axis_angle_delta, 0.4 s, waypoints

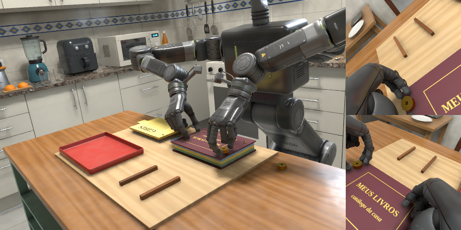R 430 -4 56, -13 46 -88, 96 27 0, 34, tips 15 13 124, 15 80 126, 6 44 74, -10 40 67, -22 39 60. L 477 169 62, -1 1 -100, -100 8 1, 31, tips 15 -23 125, 24 -69 125, 6 -70 125, -10 -40 65, -22 -39 59. Base. Camera 1057 673 395, -61 -74 -29, -75 66 -12

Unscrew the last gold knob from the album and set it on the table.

right position: -0.1 0.0 -0.5; rotation: -0.68 -0.41 0.61 0.2; gripper: 3.4; thumb: -0.4 0.0 0.0; index: 0.0 0.0 -0.1; middle: 0.0 0.0 0.0; ring: 0.0 0.0 0.0; little: 0.0 0.0 0.0
left position: 0.1 0.0 0.0; rotation: -0.02 0.01 -1.00 33.8; gripper: 3.0; thumb: 0.0 -0.1 0.0; index: 0.0 0.0 0.0; middle: 0.0 0.0 0.0; ring: 0.0 0.0 0.1; little: 0.0 0.0 0.1
